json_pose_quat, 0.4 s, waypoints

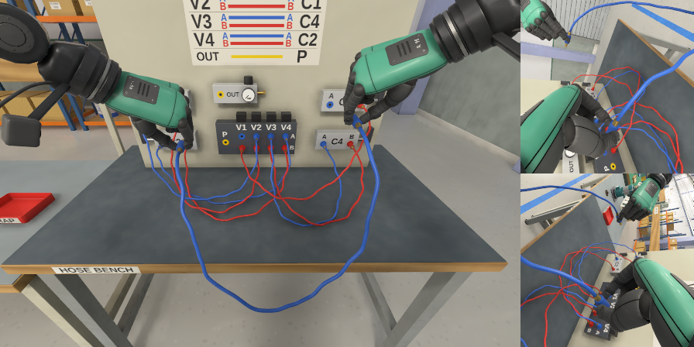R 499 -165 372, 56 -1 -83, 1 100 0, 2, tips 15 35 124, 16 58 126, 6 45 63, -11 44 55, -22 42 50. L 497 147 324, 56 1 -83, -3 100 0, 2, tips 17 -35 124, 15 -58 126, 7 -45 62, -10 -43 55, -22 -42 50. Base. Head 0 28. Camera 134 0 497, 84 0 -55, 0 -100 0
{"right": {"position": [0.499, -0.165, 0.372], "rotation": [0.296, 0.004, 0.955, -0.003], "gripper": 0.002, "thumb": [0.015, 0.035, 0.124], "index": [0.016, 0.058, 0.126], "middle": [0.006, 0.045, 0.063], "ring": [-0.011, 0.044, 0.055], "little": [-0.022, 0.042, 0.050]}, "left": {"position": [0.497, 0.147, 0.324], "rotation": [0.291, -0.013, 0.957, 0.003], "gripper": 0.002, "thumb": [0.017, -0.035, 0.124], "index": [0.015, -0.058, 0.126], "middle": [0.007, -0.045, 0.062], "ring": [-0.010, -0.043, 0.055], "little": [-0.022, -0.042, 0.050]}, "base": [0.000, 0.000, 0.000], "head": [0.001, 0.481]}

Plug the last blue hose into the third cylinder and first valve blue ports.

{"right": {"gripper": 0.000, "thumb": [0.018, 0.052, 0.118], "index": [0.019, 0.040, 0.119], "little": [-0.021, 0.042, 0.050]}, "left": {"position": [0.498, 0.147, 0.324], "rotation": [0.291, -0.014, 0.957, 0.003], "gripper": 0.000, "thumb": [0.019, -0.054, 0.117], "index": [0.019, -0.038, 0.118], "middle": [0.007, -0.045, 0.063], "ring": [-0.010, -0.044, 0.055]}, "base": [0.025, -0.010, 0.001]}
